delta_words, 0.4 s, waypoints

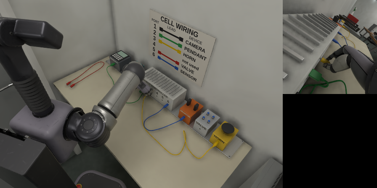R 41 854 814, 26 94 22, 65 0 -76, 2, tips 12 28 104, 13 48 106, 6 38 53, -8 36 47. Base. Camera 905, 0 72 69, 100 1 0

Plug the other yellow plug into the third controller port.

R right 5 away 7 tipaway 0 close 2t506527487i506470483m500500500r500500500
